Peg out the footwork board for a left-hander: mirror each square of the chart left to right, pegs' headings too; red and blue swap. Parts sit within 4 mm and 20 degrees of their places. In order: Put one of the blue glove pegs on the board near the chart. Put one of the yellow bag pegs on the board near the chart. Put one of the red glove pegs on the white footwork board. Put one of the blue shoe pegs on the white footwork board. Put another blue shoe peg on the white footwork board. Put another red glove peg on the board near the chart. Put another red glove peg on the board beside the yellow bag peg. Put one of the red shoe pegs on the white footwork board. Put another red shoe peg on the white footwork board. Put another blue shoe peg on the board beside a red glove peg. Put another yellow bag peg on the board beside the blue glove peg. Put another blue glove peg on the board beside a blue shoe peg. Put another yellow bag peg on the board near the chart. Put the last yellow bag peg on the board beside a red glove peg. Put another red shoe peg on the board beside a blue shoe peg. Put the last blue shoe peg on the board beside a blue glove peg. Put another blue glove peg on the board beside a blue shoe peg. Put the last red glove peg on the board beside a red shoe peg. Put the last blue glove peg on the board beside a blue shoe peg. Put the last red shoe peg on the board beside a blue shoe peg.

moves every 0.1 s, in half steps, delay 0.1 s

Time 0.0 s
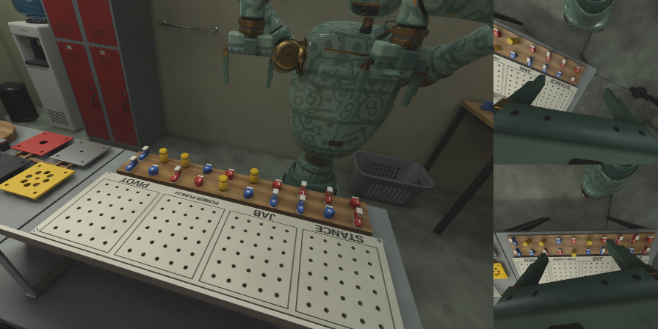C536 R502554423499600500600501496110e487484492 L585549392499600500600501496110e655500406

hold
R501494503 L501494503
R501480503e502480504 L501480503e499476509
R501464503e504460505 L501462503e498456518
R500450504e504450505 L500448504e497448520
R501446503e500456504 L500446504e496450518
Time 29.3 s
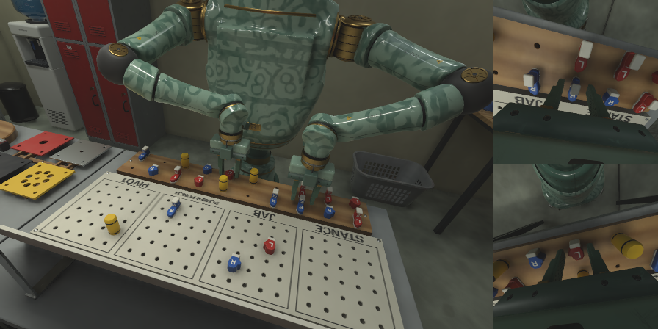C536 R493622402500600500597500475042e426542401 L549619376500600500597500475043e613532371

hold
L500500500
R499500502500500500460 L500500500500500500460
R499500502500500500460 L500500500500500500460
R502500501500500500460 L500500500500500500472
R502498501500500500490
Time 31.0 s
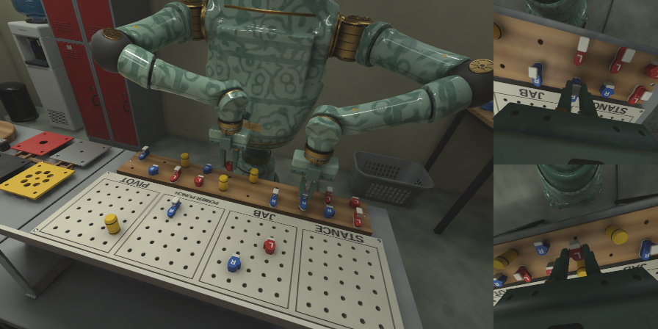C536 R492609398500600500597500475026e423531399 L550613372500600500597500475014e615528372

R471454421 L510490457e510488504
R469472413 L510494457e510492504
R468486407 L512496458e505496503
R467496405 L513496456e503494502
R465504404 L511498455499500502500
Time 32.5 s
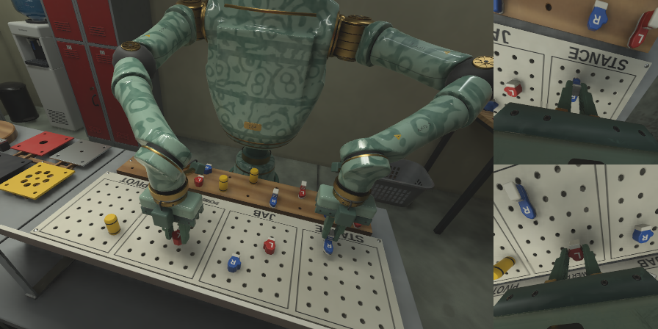C536 R468616333500600501597500475026e439541396 L558615340499600500597501475014e615528372

hold
R502500501497500501500
hold
hold
hold
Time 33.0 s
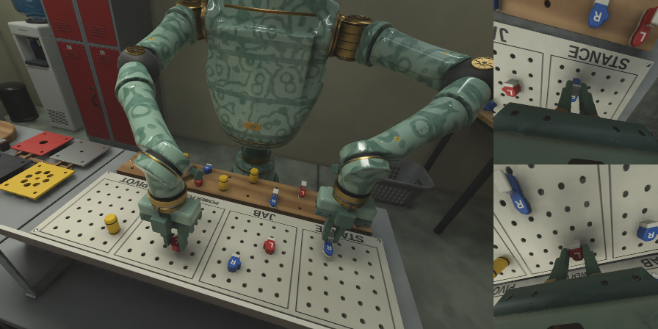C536 R468617333500600500597500475026e439541396 L558615340499600500597501475014e615528372

hold
R502500501 L500502500
R502504501 L500504500
R501508503 L500506500
R501508503 L500508500
R499508502 L499510502
R500508500 L499510502
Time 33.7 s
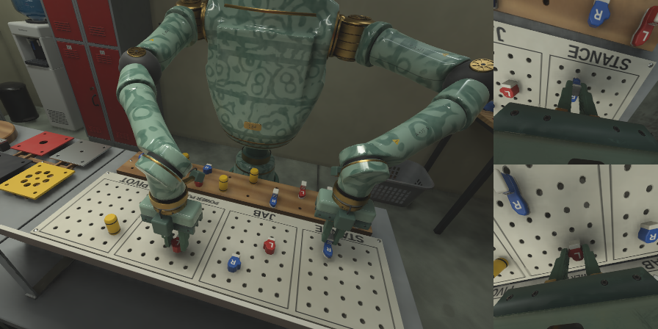C536 R468619333500600500597500475026e440542396 L558617340499600500597501475014e614529372

R500510500 L499512502
R500510500 L500510500
R501506503 L500506500
hold
R500500500
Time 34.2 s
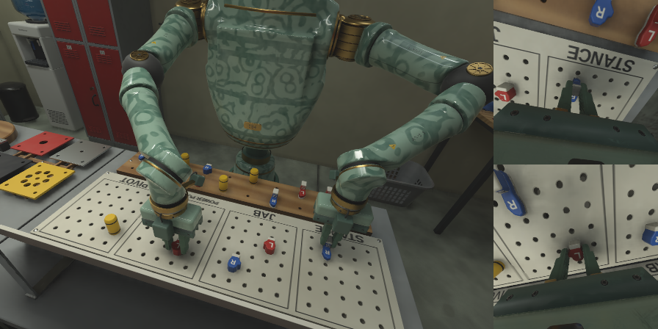C536 R468621333500600500597500475026e441543396 L558619340500600500597500475014e613530371

hold
hold
R500500500500500500516 L499500502500502500528
hold
hold
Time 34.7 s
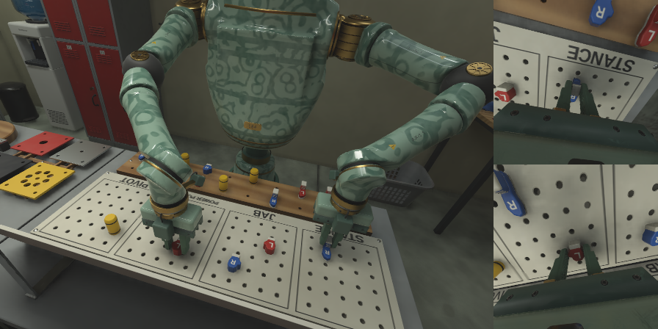C536 R468622333500600500597500475042e441544396 L558619340500600500597500474042e613530371

hold
R499490502 L502490501
R499476502 L502476501
R501466510 L502468508
R503466530 L507470523
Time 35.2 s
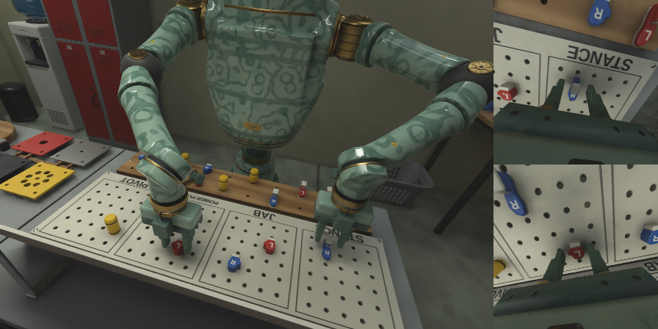C536 R468618333500600500597500475042e438541396 L558616340499600500597501474042e615528372

R501472555 L514474542
R502480581 L519480561
R503484594 L521486574
R503490598503500499500e440478524 L523490577
R503494598 L523494577
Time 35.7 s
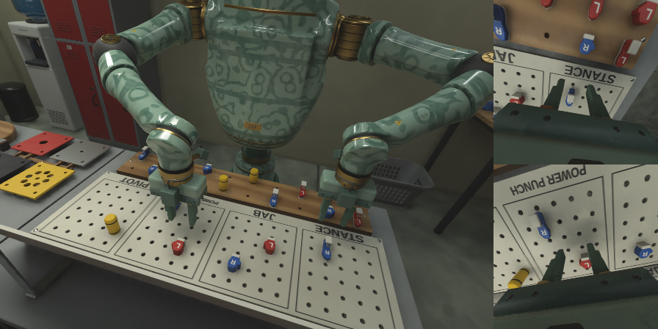C536 R469612351500600499597500475042e420535402 L562611355499600500597500474042e625525379

R503496598 L523496577
R503498598 L523500577e531500531
R503504598 L523502577e529498529
R502508595 L522506575
R502510588 L522508567
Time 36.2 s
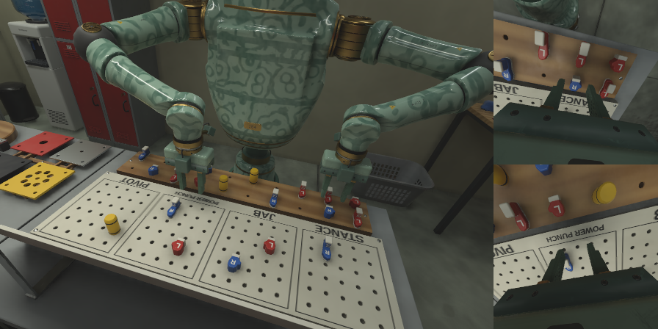C536 R470612377500600499597500475042e408533409 L568611376499600500597500474042e634526388

R503514572 L518512555
R503520553 L513518541
R502518532 L507516523
hold
R500502504 L501500503
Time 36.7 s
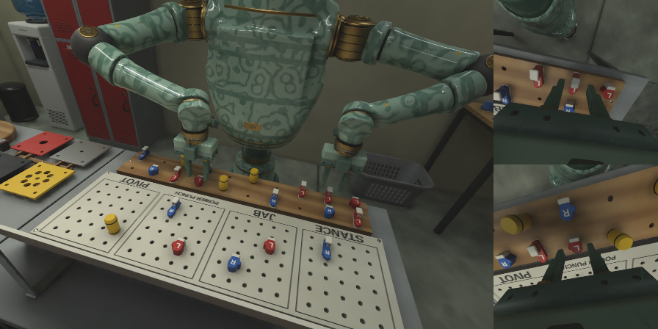C536 R470616391500600499597500475042e406536412 L572614387500600500597500474042e637528392

R499500502
hold
R500504500 L499506502
R500514500 L499516502
R500522500 L499520502500498500500
R500524500 L499522502
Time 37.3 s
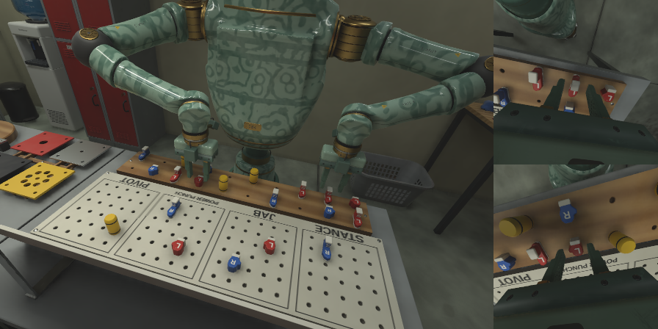C536 R470618391500600500597500475042e406537412 L572616387500600500597500474042e636529391

R499518502 L499518502
hold
R500500500500500500500
hold
hold
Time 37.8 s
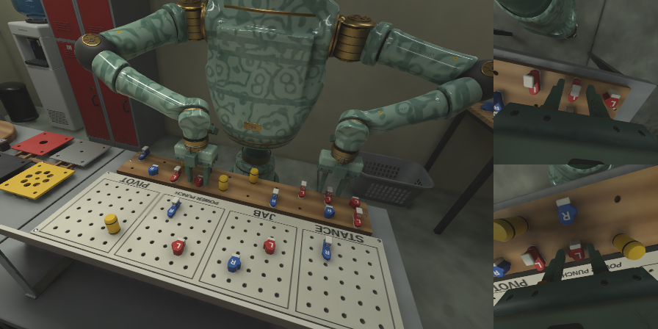C536 R470622391500600500597500475042e407540413 L572619387500600500597500475042e635530390

R500500500500500500460 L500500500500500500460
R500500500500500500460 L500500500500500500460
R502500501500500500469 L500500500500500500463
hold
R499500502
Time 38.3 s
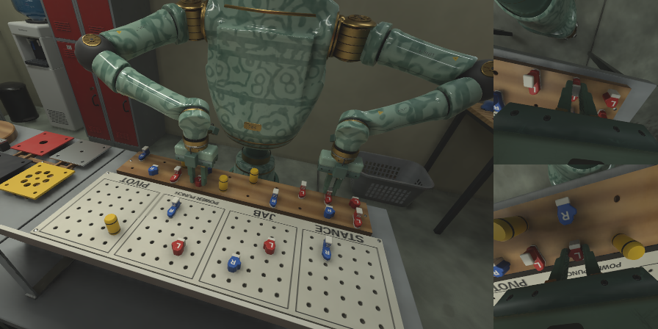C536 R470622391500600500597500475026e407540412 L572619387500600500597500475014e635530390

hold
hold
hold
R500490500 L502490501
R500474500 L502474501
R490464494500492500500 L491462495498492499500
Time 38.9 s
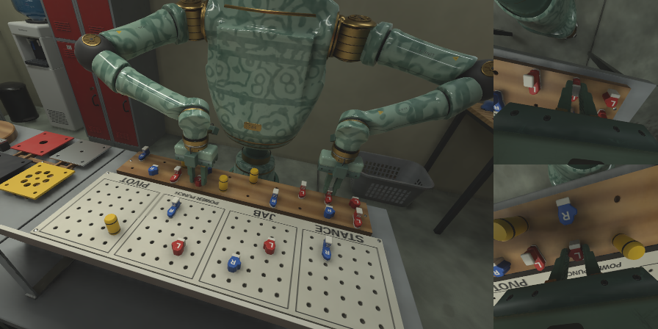C536 R470620391500600500597500475026e406538412 L572618387500600500597500475014e636529391

R473466483500478500500 L474460484498478499500
R448474466500468500500 L449468469501470498500
R426482452500466500500 L426476452501466498500
R413488442500466500500 L411484443500466500500e414488422
R410494440499466502500 L407492441499466502500
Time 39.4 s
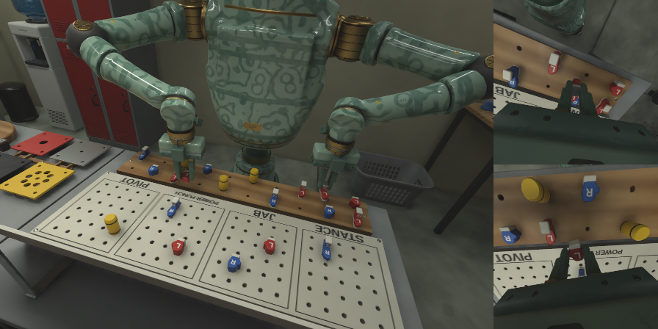C536 R460613385500600500600500496026e400533417 L562610380501600500600499495014e628527381

R411498443497466501500 L407500441499466502500
R411502443497466501500 L407506441499466502500
R412508444499466502500 L412510441499466502500
R420510446499464502500 L419514445499466502500
R433514456497464501500 L431518455499466502500
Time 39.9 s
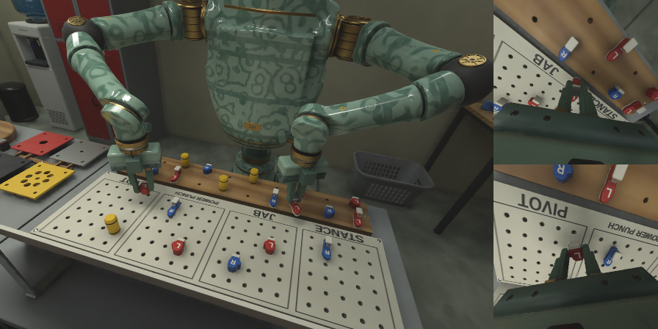C536 R433614368500600501595500530026e396533423 L535611362501600500595499531014e598527364

R453520469497466501500 L452524468499466502500
R473518483499474502500 L474520482499474502500
R490510494499486502500 L491510495499488502500
L500502500
R502498501
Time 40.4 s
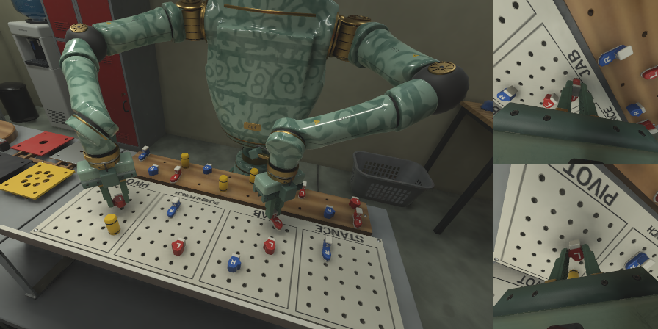C536 R424618362500600501586500551026e396536423 L525615356500600500586500550014e591530363

hold
hold
hold
R502502501 L500502500
R500506500 L500506500
R500508500 L500510500
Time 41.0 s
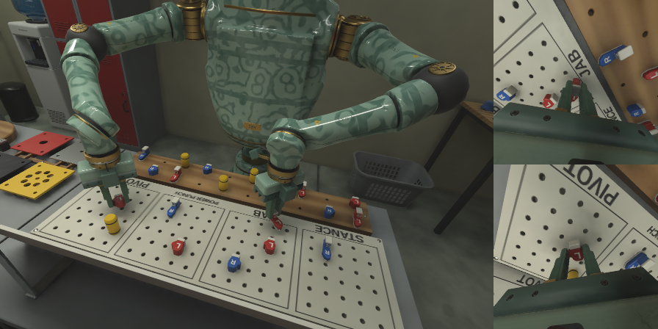C536 R424618362500600500586500551026e397537423 L525615356500600500586500550014e590531363

R502508501 L500510500
R502510501 L502510501
R500510500 L502512501
R500508500 L500512500
R500508500 L500510500
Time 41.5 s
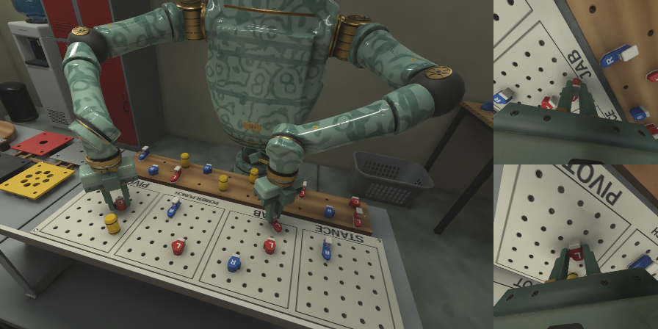C536 R424621361500600500586500551026e397538422 L525619356500600500586500550014e590533363

hold
hold
R499500502500500500516 L500502500500498500528
hold
R500500500 L500502500500500500500
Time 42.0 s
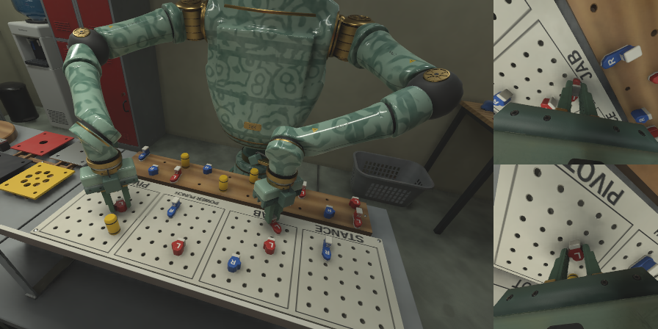C536 R424622362500600501586500551041e397538422 L525619356500600500586500551019e590533363

hold
R502496501 L501496503
R502484501 L502484501
R500470504500502500500 L503470502500502500500
R498464522500508500500 L509466512500508500500
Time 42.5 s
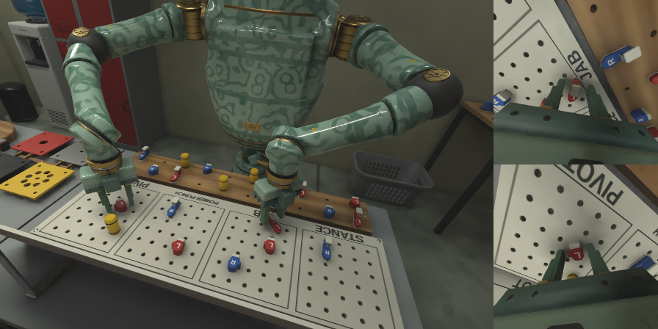C536 R425620362500600500586500551042e397538422 L525619356500600500586500551042e590532363

R498466546500518500500 L518472525500518500500
R494472574500526500500 L530478539500526500500
R494478595500532500500 L540484553500532500500
R493482604501536498500 L546488559501534498500
R492486605503536499500 L546490559501536498500
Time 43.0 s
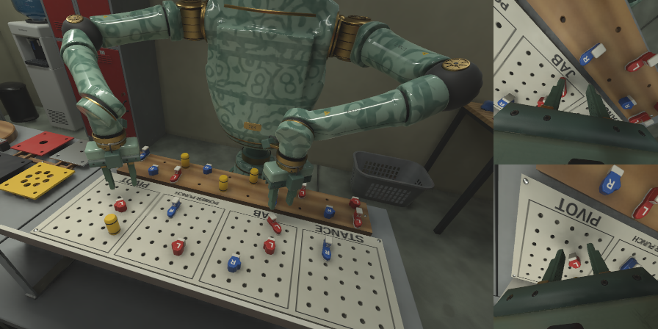C536 R423612376499600499594501534042e388532434 L531612364499600500594501534042e598528364

R491492607503536499500 L544494558500536500500
R492494608503536499500 L546498559500536500500
R493498606503536499500 L548500560501534498500
R492500605501534498500 L546502559501534498500
R493504599501532498500 L541506556501532498500
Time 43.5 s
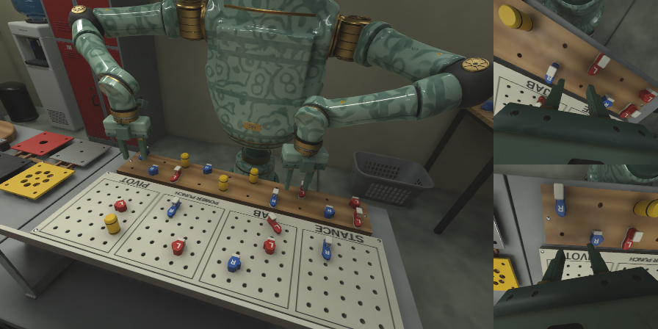C536 R421610404500600500600500501042e381529458 L544610380500600499600500501042e610528369

R494510590502530501500 L537510551501530498500
R496516568502524501500 L529516537500524500500
R496518545502518501500 L519516523500516500500
R497512524501510498500 L510512511501508498500
R499504509
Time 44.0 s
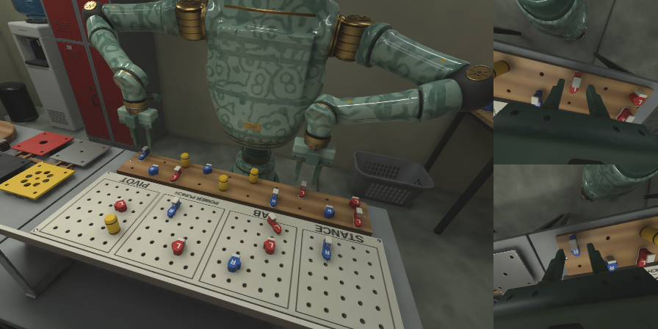C536 R420613425499600500597501476042e380527477 L552613391500600499597500476042e617532374

hold
hold
R500510500 L500510500
R499520502 L497520501
R499524502 L499524502
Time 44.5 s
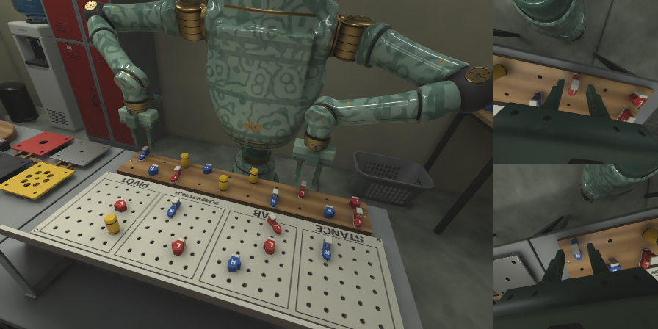C536 R419615426500600500597500475042e380527477 L553616392501600500597499475042e616533373

R500522500 L500520500499502502500
R502514501 L502512501
hold
hold
hold
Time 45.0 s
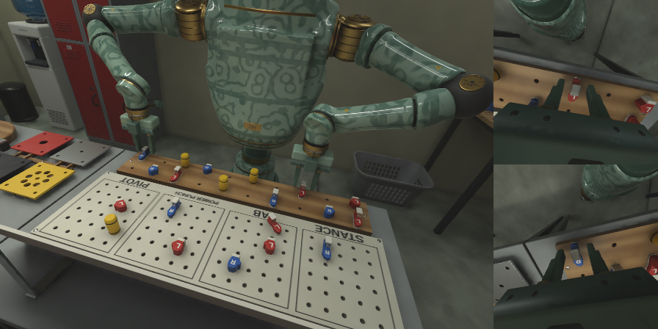C536 R419619426500600500597500475042e380528475 L553619392500600499597500475042e616535374

R500498500500500500460 L500500500500500500460
R500500500500500500460 L500500500500500500460
R500500500500500500460 L500500500500500500470
hold
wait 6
R500492500 L500490500
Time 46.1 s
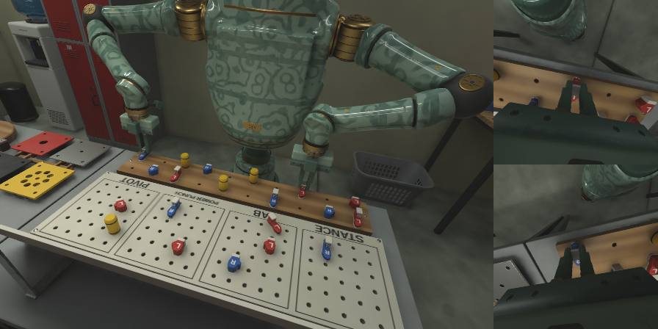C536 R419619426500600500597500475014e380528475 L553619392500600499597500475014e616535374

R500476500 L500474500
R498466492499496502500 L494460499
R496468476501488503500 L483454494e484464483
R491476457502480501500 L460456485
R485482437500474500500e498498454 L433462475
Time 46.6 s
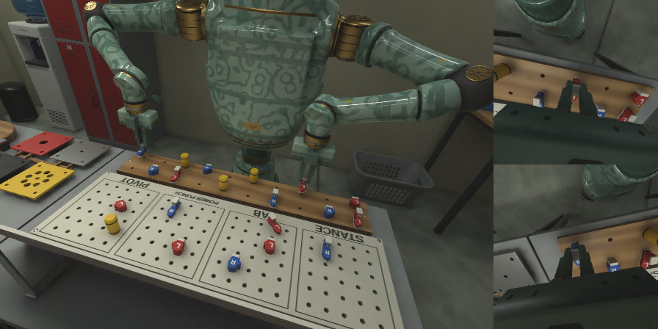C536 R419613423499600500598501481014e380527474 L550611391500600499597500475014e613528371

R482488426500472500500 L417474468
R480490422500472500500 L409484465
R483494421498470499500 L406492466
R483496421497470501500 L406498466
R482498423499470502500 L406504466
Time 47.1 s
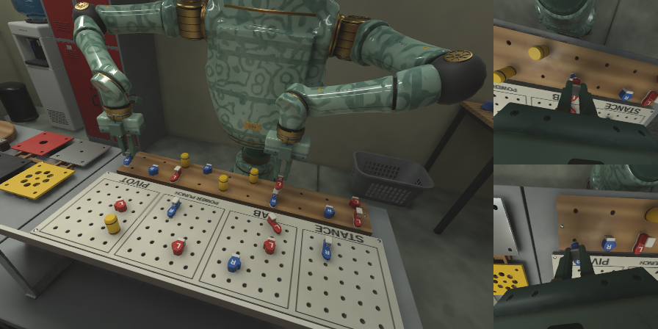C536 R414610404500600501600500505014e380527461 L529606383500600500597500475014e593525363

R482500423499470502500 L406508466
R483502421497470501500 L407512464
R483504421498470499500 L407514464
R482508426499472502500 L410518466
R484512431499474502500e522506445 L418522469
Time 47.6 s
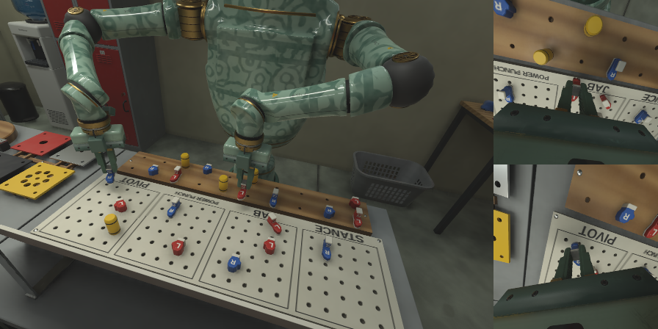C536 R409611383500600501594499533014e384530445 L503608373500600500597500475014e570528361

R487514445497478501500 L434526474499500502500
R491516461497482501500 L455528482
R496516479499488502500 L476522490
R498508492 L491510495
hold
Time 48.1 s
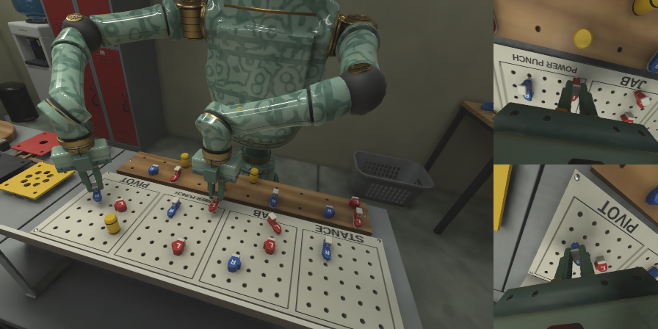C536 R406615369500600500586500551014e389533434 L487615367500600500597500475014e555535364

hold
hold
hold
hold
R499498502
hold
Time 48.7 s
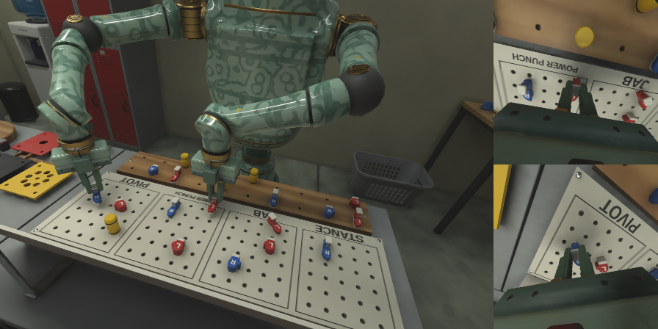C536 R406615370499600500586500551014e389533434 L488615367500600500597500475014e555535364

hold
hold
R502500501 L502502501
R503504502 L503504499
R503508502 L503508499
R502508501 L500510500
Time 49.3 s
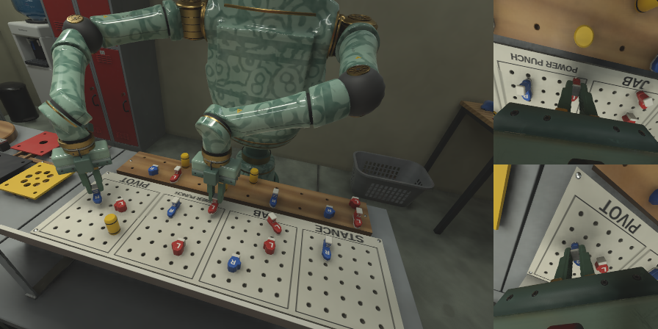C536 R406616370499600500586500551014e389533434 L488616367500600500597500475014e555535365

R500508500 L499510502
R500508500 L499510502
R500510500 L502514501
R500510500 L500514500
R500506500 L500508500
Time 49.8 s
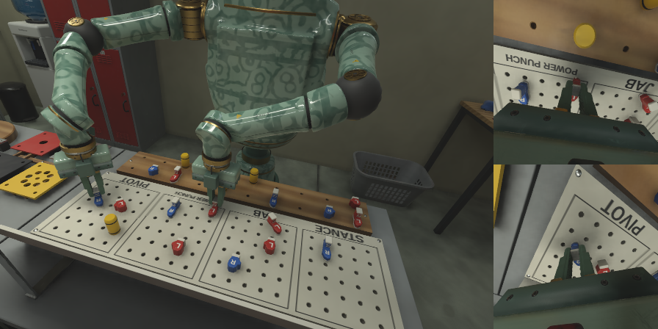C536 R406619370500600500586500551014e389534433 L488619367500600500597500475014e555538365

hold
hold
L500498500
hold
hold
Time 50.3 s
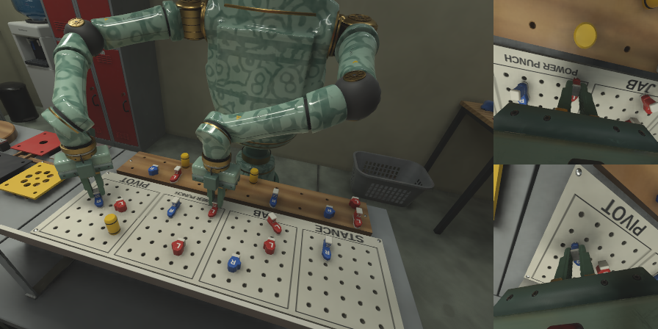C536 R406619370499600500586500551014e389535433 L488619367500600500597500475014e555538365

hold
R502500501500500500528 L500500500500500500528
hold
hold
R500500500
R499494502 L501494503
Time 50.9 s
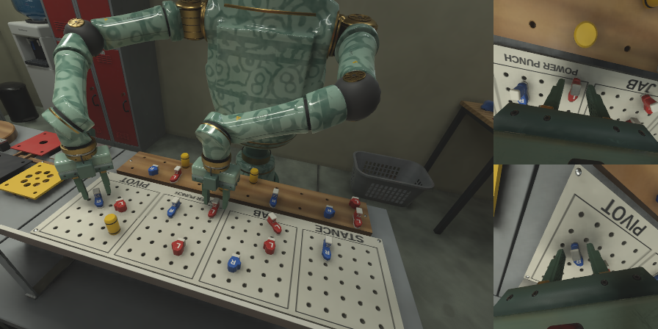C536 R406619370499600500586500551042e390535433 L488619367500600500597500475042e555538365

R499478502 L502480501
R504466505498506499500 L501470503
R513464517498518499500 L501470510
R524468534500530500500 L502474520
R537472551503534499500 L504476531
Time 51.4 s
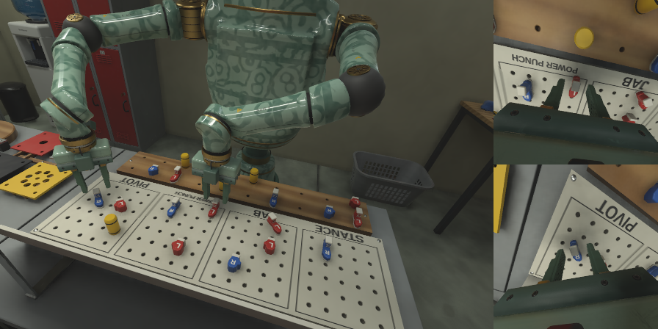C536 R408613372500600499590500543042e387531437 L488614368500600500597500475042e556533364

R546474563501534498500 L505476541
R551478569501534498500 L505478545
R553484570503534499500 L504482547
R553488570503536499500 L504486547
R550492568503536499500 L504490547
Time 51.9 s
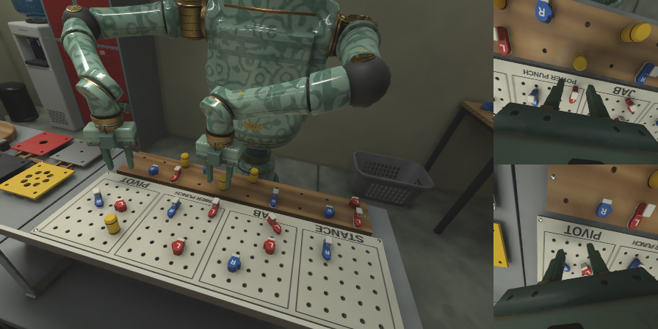C536 R419607387500600500599500515042e384528445 L489608378500600500597500475042e555529364

R547496564501534498500 L505494545
R543502557501534498500 L504498540
R532510543503534499500 L502506527
R521514527503528499500 L502510515
R509508512500516500500 L500506507
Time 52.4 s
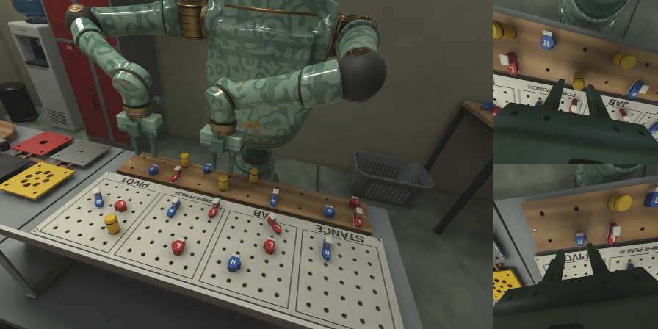C536 R431607403500600500598500482042e382528450 L489608389500600500597500475042e553528364

hold
hold
hold
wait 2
R503500499
hold
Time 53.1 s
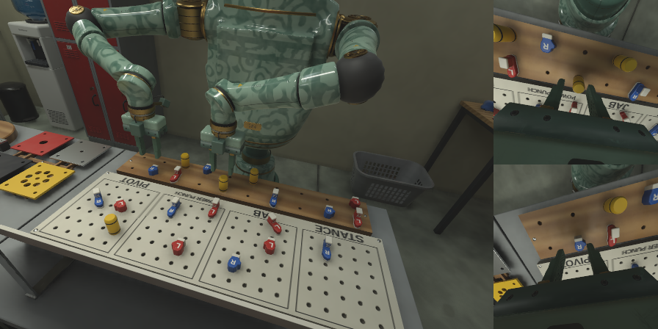C536 R432608404500600500597500475042e382529450 L489608390500600500597500475042e552528364

hold
hold
B501501500
B504503500
B507506500
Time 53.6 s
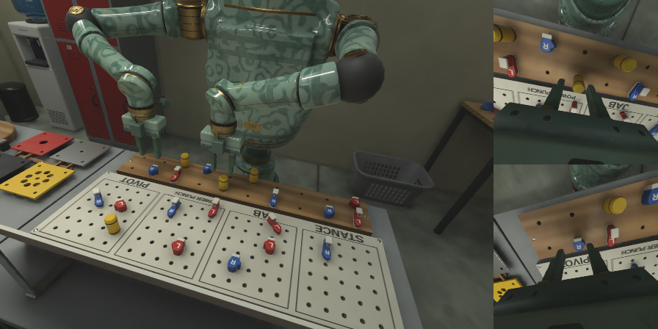C536 R432608404500600500597500475042e382529450 L489608389500600500597500475042e552528364

B507506500
hold
hold
hold
hold
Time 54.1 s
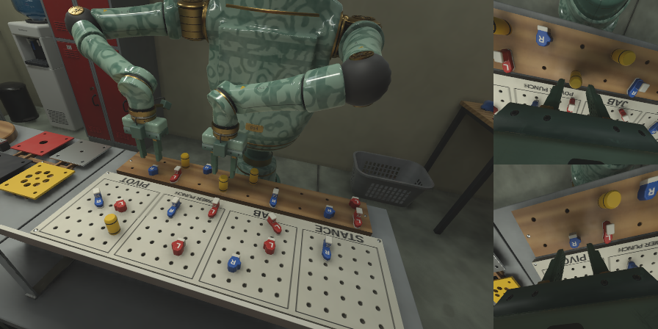C536 R433608402500600500597500475042e384529447 L491608387500600500597500475042e554528361

hold
R501524498500506500500 L503514499
R501550498500512500500 L503528499
R501560498 L500534500
R501556498 L500532500
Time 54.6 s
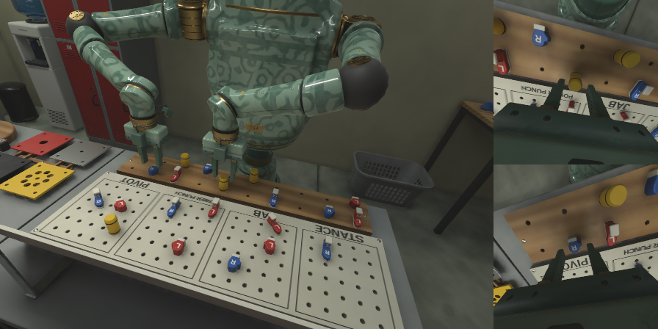C536 R434616401500600500595500470042e384531446 L491613386500600500597500475042e554531362

R500534500 L502520501
hold
hold
hold
R500500500500500500460 L500500500500500500460
